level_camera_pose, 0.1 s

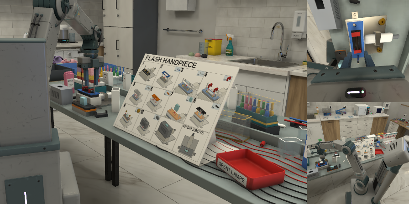R -275 278 1379, 0 100 -1, 76 1 65, 37. Base. Camera 384, 1 25 97, 100 -2 0
R431570595500600499576501565037 B500500500

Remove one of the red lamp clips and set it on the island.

R431572595
